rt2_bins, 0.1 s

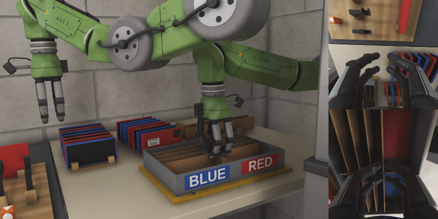R 237 1 56, -1 -1 -100, -97 22 1, 6, tips 19 -10 146, 18 12 146, -18 12 145, -18 -9 145. L 470 332 175, 0 0 -100, 98 -21 0, 16, tips 18 16 147, 18 -16 146, -18 -16 146, -18 16 146. Base. Camera -255 531 317, 78 -59 -20, -61 -79 -4

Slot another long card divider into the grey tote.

0 128 128 130 128 128 128 242 128 128 128 128 128 128 128 127 128 128 128 128 128 128 128 128 128 128 222 128 128 128 128 128 128 128 128 128 128 128 128 128 128 128
